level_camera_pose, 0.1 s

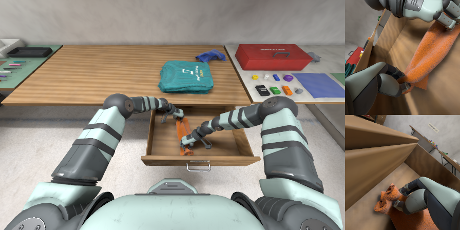R 83 708 244, -1 97 -23, -100 -1 0, 11, tips 13 25 105, 20 47 107, 4 49 105, -10 49 101. L 38 677 435, 0 99 11, -100 0 -5, 5, tips 14 -34 103, 17 -52 105, 3 -51 105, -11 -47 102. Base. Head 0 55. Camera 1370, 0 82 57, 100 0 0
R521677311499597477400499500011t500500500i500500500m500500500r500500500 L510669359500599511400500495005t500500500i500500500m500500500r500500500 B500500500 E500500

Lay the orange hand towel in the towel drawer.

R522679311500597477400500500000t500506499i498502499m499501500r500503501 L510669359500599511400500495000t502477488i499516493m501508497r500501500 E500499
